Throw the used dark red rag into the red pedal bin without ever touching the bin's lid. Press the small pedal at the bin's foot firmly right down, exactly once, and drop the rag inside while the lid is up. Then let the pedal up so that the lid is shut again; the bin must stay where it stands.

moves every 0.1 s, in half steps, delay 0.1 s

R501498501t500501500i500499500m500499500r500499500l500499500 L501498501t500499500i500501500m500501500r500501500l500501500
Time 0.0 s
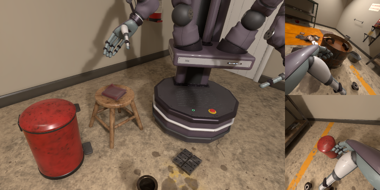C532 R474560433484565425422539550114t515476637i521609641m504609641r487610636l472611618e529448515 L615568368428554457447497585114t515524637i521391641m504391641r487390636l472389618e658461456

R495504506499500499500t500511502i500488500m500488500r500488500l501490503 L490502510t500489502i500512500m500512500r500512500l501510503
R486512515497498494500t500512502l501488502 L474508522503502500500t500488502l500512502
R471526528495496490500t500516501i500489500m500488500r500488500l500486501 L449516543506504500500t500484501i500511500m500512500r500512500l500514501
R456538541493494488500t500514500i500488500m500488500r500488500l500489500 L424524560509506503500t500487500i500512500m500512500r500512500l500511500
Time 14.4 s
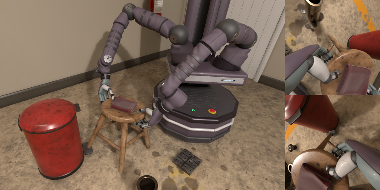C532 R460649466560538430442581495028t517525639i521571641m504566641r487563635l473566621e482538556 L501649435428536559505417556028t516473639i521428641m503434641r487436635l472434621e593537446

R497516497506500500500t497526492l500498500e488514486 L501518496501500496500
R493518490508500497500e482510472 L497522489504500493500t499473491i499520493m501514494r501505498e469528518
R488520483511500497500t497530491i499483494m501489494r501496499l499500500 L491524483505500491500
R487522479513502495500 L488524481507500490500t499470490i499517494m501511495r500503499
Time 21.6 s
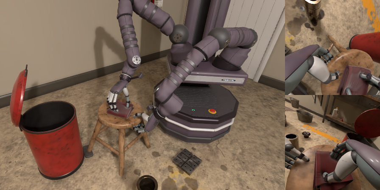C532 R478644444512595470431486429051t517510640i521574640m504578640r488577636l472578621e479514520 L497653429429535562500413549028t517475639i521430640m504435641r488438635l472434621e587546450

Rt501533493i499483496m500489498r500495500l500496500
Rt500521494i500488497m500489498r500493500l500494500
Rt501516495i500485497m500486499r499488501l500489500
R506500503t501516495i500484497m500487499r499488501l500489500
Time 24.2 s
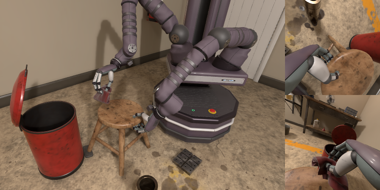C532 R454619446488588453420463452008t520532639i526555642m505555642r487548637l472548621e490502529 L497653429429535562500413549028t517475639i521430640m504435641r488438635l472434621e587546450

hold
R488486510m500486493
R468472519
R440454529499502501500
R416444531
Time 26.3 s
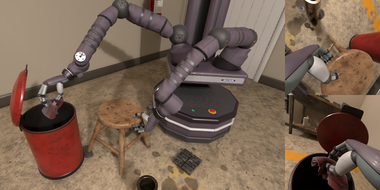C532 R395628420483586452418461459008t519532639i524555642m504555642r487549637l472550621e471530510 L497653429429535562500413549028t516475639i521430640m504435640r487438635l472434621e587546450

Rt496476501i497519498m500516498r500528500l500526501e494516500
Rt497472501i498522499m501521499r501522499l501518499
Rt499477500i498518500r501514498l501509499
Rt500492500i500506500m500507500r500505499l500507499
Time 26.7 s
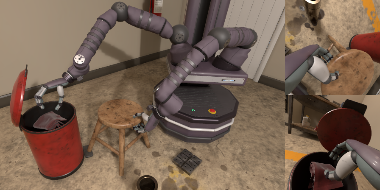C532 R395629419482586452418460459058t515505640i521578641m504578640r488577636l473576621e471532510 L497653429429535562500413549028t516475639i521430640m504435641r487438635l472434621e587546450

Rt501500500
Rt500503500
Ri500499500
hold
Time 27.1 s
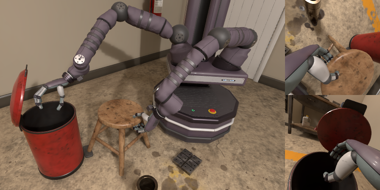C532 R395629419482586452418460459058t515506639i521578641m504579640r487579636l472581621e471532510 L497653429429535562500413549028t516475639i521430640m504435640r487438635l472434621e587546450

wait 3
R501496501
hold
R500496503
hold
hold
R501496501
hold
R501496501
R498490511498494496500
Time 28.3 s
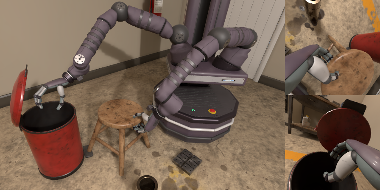C532 R395629420482586452418460459058t515506639i521578641m504579640r487579636l472581621e471532510 L497653429429535562500413549028t516475639i521430640m504435640r487438635l472434621e587546450

R494482524498488490500
R490472548494480480500
R491464568492474473500
R496462586488474466500
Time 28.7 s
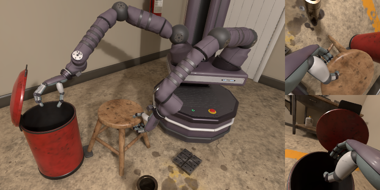C532 R395626425494586449419466453058t515506639i521578641m504579640r487579636l472581621e471533518 L497653429429535562500413549028t516475639i521430640m504435640r487438635l472434621e587546450

R503460596486478462500
R515468601484484458500
R526474601483490457500
R537486595484496455500
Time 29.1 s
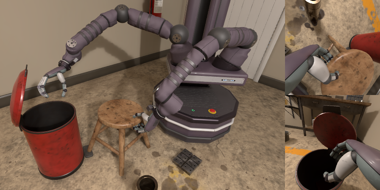C532 R397621439517581444418480447058t515506639i521578641m504579640r487579636l472581621e472538534 L497653429429535562500413549028t516475639i521430640m504435640r487438635l472434621e587546450

R545496589486502454500
R552504579490506452500
R555512570493510452500
R556516560497514453500e516478524
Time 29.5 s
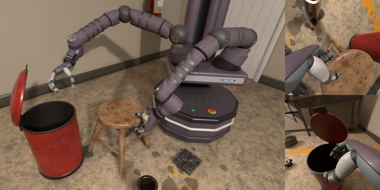C532 R405621452535571438414498449058t515506639i521578641m504579640r487579636l472581621e475538543 L497653429429535562500413549028t516475639i521430640m504435640r487438635l472434621e587546450

R556520555501518455500
R554522551503520456500
R552524544506520456500
R551526539507520457500
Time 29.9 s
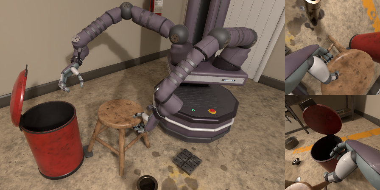C532 R413623459543563435411517457058t515506639i521578641m504579640r487579636l472581621e477535545 L497653429429535562500413549028t516475639i521430640m504435640r487438635l472434621e587546450

R551526534510520457500
R549528530513520457500
R545528525514520459500
R545528523517518458500
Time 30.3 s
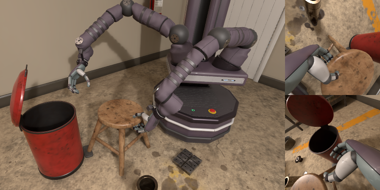C532 R422628465551554433415543470058t515506639i521578641m504579640r487579636l472581621e478529544 L497653429429535562500413549028t516475639i521430640m504435640r487438635l472434621e587546450

R542528520517518458500
R542528517517518458500
R539528514519518460500
R537528513520516458500e491498469
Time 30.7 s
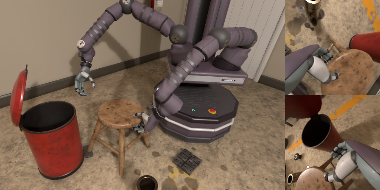C532 R429633468555548432424563483058t515506639i521578641m504579640r487579636l472581621e478526539 L497653429429535562500413549028t516475639i521430640m504435640r487438635l472434621e587546450

R536528512521514460500e489506476
R534530510521514460500e490512482
R537536507520512461500e488520486
R553554505516510471500e490532507
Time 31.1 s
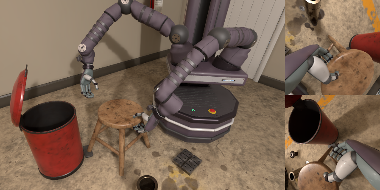C532 R434637469560544433438578495058t515506639i521578641m504579640r487579636l472581621e477526536 L497653429429535562500413549028t516475639i521430640m504435640r487438635l472434621e587546450

R568572501e492542523
R570580492504502493500
R563574485
R559552475
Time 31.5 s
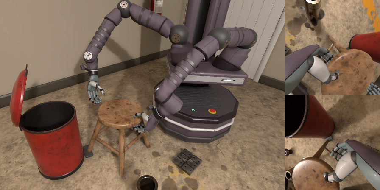C532 R445649469562541433446584502058t515506639i521578641m504579640r487579636l472581621e475533538 L497653429429535562500413549028t516475639i521430640m504435640r487438635l472434621e587546450

R558530467
R558512458
R554502460
R537500472
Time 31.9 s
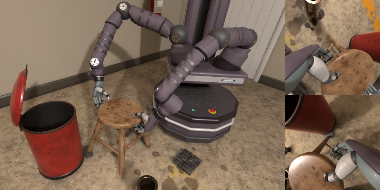C532 R454653463562541433446584502058t515506639i521578641m504579640r487579636l472581621e474533536 L497653429429535562500413549028t516475639i521430640m504435640r487438635l472434621e587546450

hold
R508498494
Rt500504500i500495500m500495500r500495500l500496500
hold
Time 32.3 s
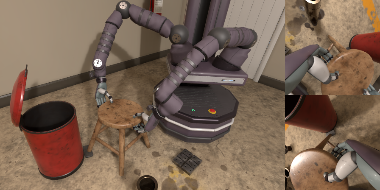C532 R456653461562541433446584502056t515507639i521577641m504578640r487578636l472580621e474532534 L497653429429535562500413549028t516475639i521430640m504435640r487438635l472434621e587546450

Ri500495500m500495500r500495500l500496500
Rt500502500i500495500m500496500r500495500l500495500
Rt500502500i500495500m500496500r500495500l500495500
Rt500502500i500495500m500496500r500495500l500495500
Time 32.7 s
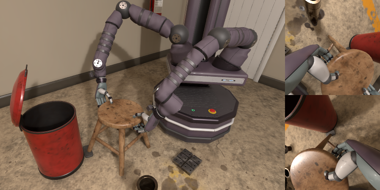C532 R456653461562541433446584502046t515510640i521571641m504572640r487572636l472575621e474532534 L497653429429535562500413549028t516475639i521430640m504435640r487438635l472434621e587546450

Rt500503500i500499500m500496500r500495500l500495500
Rt500503500i500501500m500496500r500495500l500495500
Rt500504500m500496500r500495500l500495500
Rt500505500m500496500r500495500l500494500
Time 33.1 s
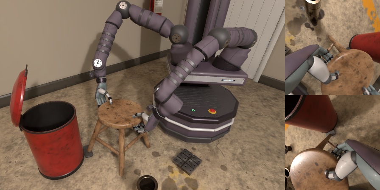C532 R456653461562541433446584502039t515514640i521570641m504566640r487564636l472568621e474532534 L497653429429535562500413549028t516475639i521430640m504435640r487438635l472434621e587546450

Rt500505500m500496500r500495500l500494500
Rt500505500i500499500m500496500r500495500l500494500
Rt500506499i500496499m500499499r500501500l500501500
Rt501519496i499489497m500496498
Rt502532491i499483495m500492497
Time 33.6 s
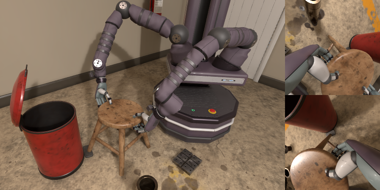C532 R456653461562541433446584502032t516520639i521569640m504564640r487562636l472564621e474532534 L497653429429535562500413549028t516475639i521430640m504435640r487438635l472434621e587546450

Rt503534489i499482494m500490496r500499499
Rt502535489i499480494m500488496r501495498l500497499
Ri499479493
Rm501488495
Rr500497499
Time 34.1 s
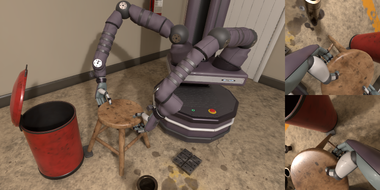C532 R456653461562540433447585501030t516521639i521568640m504563640r488560635l472562620e474532535 L497653430429535562500413549028t516475639i521430640m504435640r487438635l472434621e587546450

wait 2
R503494506500500503500 L511498505496502499500
R507490510499500504500 L516492509494502500500
R512486517496500507500 L520488516492500503500
R515484522493500507500 L523486519490500505500
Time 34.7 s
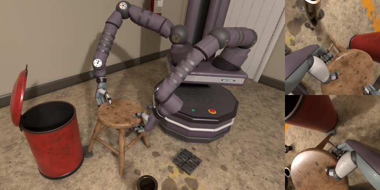C532 R457653461562540433446584501030t516521639i521568640m504563640r487560635l472562620e475532536 L497652430429535562500413550028t516475639i521429640m504435641r487438636l472434621e588544450

R516484524492500509500 L523486522487500505500
R516484524493500507500 L523486522487502505500
R513486521493500507500 L522488518t493473491r501505498
R510488518 L519490515492502503500
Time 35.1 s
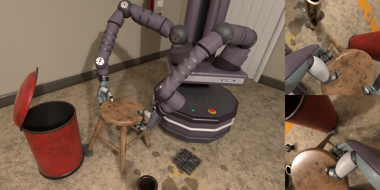C532 R459651465561539431443582497030t516522639i521569641m504563640r487561636l472562620e477531542 L500650433428536560503416554028t516474639i521429640m504434641r487437636l472434621e590539448

R509490514496502504500 L515492511
R506492511 L514494508493500502500
R505492510499502504500t500533489m500487495 L513494507
R503492508499500504500 L511496505493500502500
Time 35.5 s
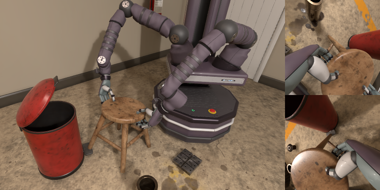C532 R461651466560539430442581495030t516522639i521569641m504563640r487561636l472562620e478531545 L501650435428536559504417555028t516474639i521429640m504434641r487437636l472434621e592537447

R503492508499500504500 L511496505
R502490507 L510492504
R496476499503500500500 L504480496499502499500
R487462488507500498500 L495464485503500494500
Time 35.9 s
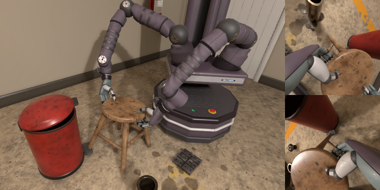C532 R462650467560539430441581494030t516522639i521569641m504563641r487561636l472563620e479531546 L502649436427536559505417556028t516474639i521429640m504434641r487437635l472434621e593536447

R479444475511500494500 L488448472508500491500
R475434471515500492500m501485493r501495498 L482436467510500490500
R477434481514502491500 L485442472510502490500
R480446495512502493500 L485452486508502491500t496475492m501516493r501507497
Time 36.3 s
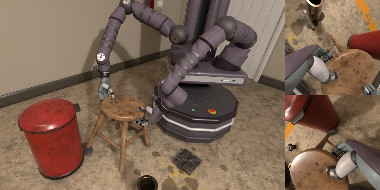C532 R460645465561539432444583498029t514522639i521569641m504564641r487562636l472565621e479525541 L500644434429536560502415552028t514473638i521429640m504433641r487435636l472434621e591534450

R479462522510504495500 L483468509505504494500
R477476547508506497500 L480480533504506496500
R475484573507508498500 L473488555503508494500
R472488591507510498500 L467492573503510494500
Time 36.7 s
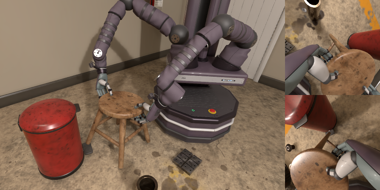C532 R457639467562541433448585504029t514523639i521569641m504564641r487562636l472565621e481520539 L497639435431535564499412547028t514473639i521429640m504433641r487435636l472434621e587533454

R468492607506510497500 L462494585501510496500
R466496619504510498500 L458498595500512497500
R466504624504512498500 L455506601499512499500
R464512626504512501500 L454516602499512499500
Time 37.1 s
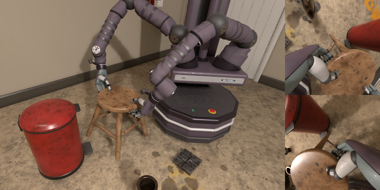C532 R452640482559541430450586508029t514523639i521569641m504564641r487562636l472565621e483521547 L490640449436535568500411545028t514473639i521429640m504433641r487435636l472434621e582534461

R466522621504512501500 L457524599499512499500
R468528616501510501500 L458528592497512500500
R474530601501510501500 L463530580497510500500
R476526587501508501500 L470528567497508500500
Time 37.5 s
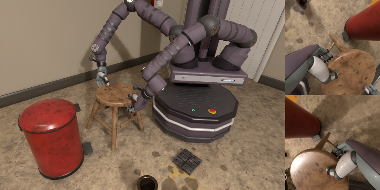C532 R448644498555541427451586511029t514523639i521569641m504564641r487563636l472565621e485525553 L484644463440535572502411545028t514473639i521429640m504433641r487435636l472434621e577537466

R481520564t503531490l501497499e499530518 L478522550497506500500t497475492
R486514547501504501500e497520509 L486516533
R491514527e493520502 L492516517
R495516514e492520500 L499520507497502500500
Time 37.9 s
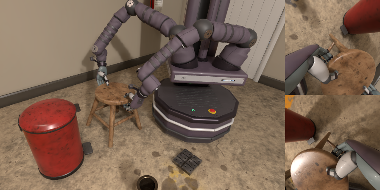C532 R444649510552540425451586513029t514523639i521569641m504564641r487562636l472565621e486531559 L479649473442535574504411545028t514473639i521429640m504433641r487435636l472434621e573543471

R496520507 L501522499
R497518503 L503520497
R497516503 L504518496
R500514503 L507518496
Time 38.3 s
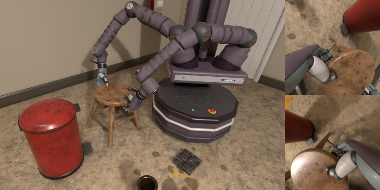C532 R444653511552540425451586513029t515523639i521569641m504564641r488562636l473565621e485535559 L478652474442534574505411545028t515474639i521429640m505433641r487436636l472434621e573546471

R501510501 L508516497
R503506503504500501500
hold
hold
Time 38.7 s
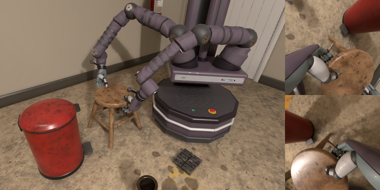C532 R443654511552540425451586512029t517522639i521569641m504563641r488561636l473563620e484536559 L478654473442534574505411545028t517474639i521429640m505434641r488437635l472434621e573548471

hold
hold
R499492501500500500500 L501492499500500500500
hold
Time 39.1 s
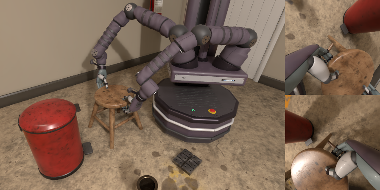C532 R444655511552541425451586513029t517522639i521569641m504563641r488561636l473563620e484536559 L478654473442534574505411545028t517474639i521429640m505434641r488437635l472434621e573548471

hold
hold
R500492503500500500500t499531490i499478493m500484492l500499500 L501492499500500500500
hold
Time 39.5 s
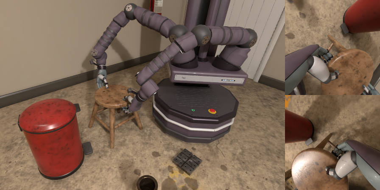C532 R444655511553540425452587512029t516523639i521569641m504564641r488561636l473563620e484537559 L478654473442533574505410544028t516474639i521429640m505434641r488437635l472434621e573549471

hold
hold
Rt499530491i499479493m501486494 L503494500t497476492i500519494m500514494
R500498500t499515497i500490498m501493497r500498499 L501500501t498488497i500510498m500507497r500503499
Rt500499500i500501500m499500500r500501500l500501500 Lt500501500i499500500m501500500r500499500
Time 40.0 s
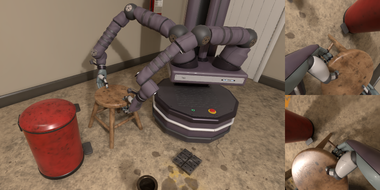C532 R444655511553539425452587512029t516522639i521569641m504564641r488561636l473563620e484537559 L478654473442533575504410543028t516474639i521428640m504433641r487436635l472434621e573549470

Rt500498500i500502500m500502500r500502500l500503500 Lt500503500i500498500m500498500r500498500l500497500
Rt500496500i500503500m500504500r500504500l500504500 Lt499505500i500497500m500497500r500496500l500495500
Rt499491500i500505499m501506499r500507500l500509500 Lt499511500i500496499m500497499r500495500l500493500
Rr500508500 Li500496500m500497499r500495500
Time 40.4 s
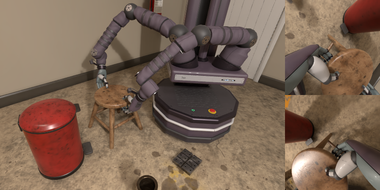C532 R443655511553540425452587512039t516517639i521574641m503569641r487566636l473569621e484537559 L478654473442533574505410544039t516480639i521424640m505429641r487431635l472429621e573549471

Rt499496500i500501499m500502499r500505500 Li500498500m500499499r500498500
Rt499498500i500498500m500502500r500504500l500503500 Lt500505500i500500501m499499500r500497500l500497500
R497500506503500503500t499493500i500503500m500507500r500508500l500508500 L510502495496500499500t500509500i500498500m499494500r500492500l500492500
R489502517504502504500 L522506485494502497500t500508501i500501500
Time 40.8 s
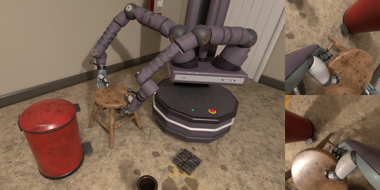C532 R443655511553540425452587512047t515512639i521575640m504572640r487573636l473575621e484537559 L478654473442533574505410544048t515488639i521421641m504427640r487427636l472425621e573549471

R477500533t500495500i500503500l500505500e503514511 L536504471i500501500
R465494546e508526521 L547498456i500501500
R461478548e511518521 L549480453
R463456542500500500500t500498500i500501500m500502500r500502500l500502500 L544458456l500499500
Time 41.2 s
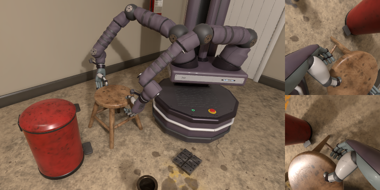C532 R439655517552542425451586514058t515506639i521578640m504578640r487579636l473581621e485539561 L485655468443536574504411546058t515495640i521422641m504422640r487421635l472419621e575546467

R473428529t500486500i500513500m500514500r500513500l500512500 L530430468t500512500i500488500m500488500r500488500l500490500
R482406519t500476500i500525500m500523501r500523500l500524500 L519408480t500523500i500476500m500477501r500477500l500476500
R490388510t500475498i500527500m500525500r501520500l499525497 L511390488t500527497i500475500m500472500r500475501l500476498
R496380507m500517500r500516499 L507380493i500482499r500482500
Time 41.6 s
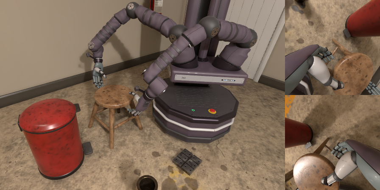C532 R435642521551542425451586514105t515482639i521603641m504601641r488601636l472606620e488532562 L489642463443536574504411546104t515517640i521399641m504399641r487399636l472395621e579534465

R497388503t500493498r500510500l500505498 L506388497
R499406501 L504406498i500497500l500498499
R501434501r500502500 L503436500
L501462499
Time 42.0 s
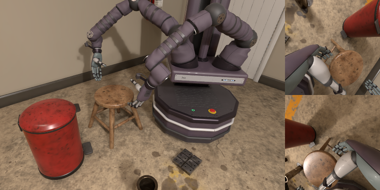C532 R435627521551542425450586514114t515475637i521609641m504609641r488610636l472611618e492522560 L489627463443536574504411546114t515525637i521391641m504391640r487390636l472391619e583523467

hold
hold
hold
hold
hold
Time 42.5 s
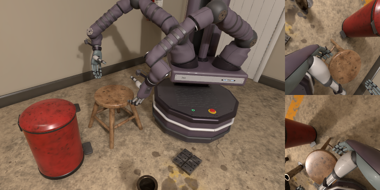C532 R435625521552542425451586514114t515475637i521609641m504609641r488610636l472611618e492521560 L489625463443536574504411546114t515525637i521391641m504391640r487390636l472390619e583521468

hold
hold
R500498497
hold
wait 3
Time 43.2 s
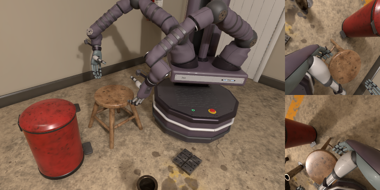C532 R435625521552542425451586514114t515475637i521609641m504609641r488610636l472611618e492521560 L489625463443536574504411546114t515525637i521391641m504391640r487390636l472390619e583521468

hold
hold
hold
hold
